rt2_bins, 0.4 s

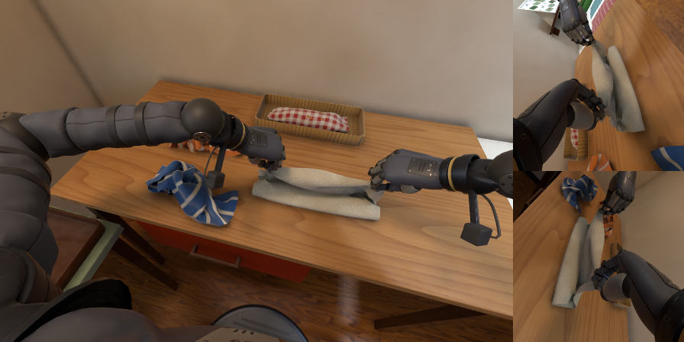R 475 -189 980, 33 0 -94, 24 97 8, 0, tips 16 50 120, 22 56 125, 4 56 124, -13 52 122, -27 54 109. L 469 84 980, 33 1 -95, -26 96 -7, 0, tips 15 -46 122, 22 -57 125, 4 -55 125, -13 -51 122, -28 -53 110. Base. Head 15 52. Camera 123 19 1407, 60 16 -79, 26 -97 0

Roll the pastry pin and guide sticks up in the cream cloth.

0 103 127 115 128 121 128 255 128 128 128 128 128 128 128 128 128 128 128 128 128 128 128 103 128 115 128 122 128 255 128 128 128 128 128 128 128 128 128 128 128 128 128 128 128 128 128 128 128 128
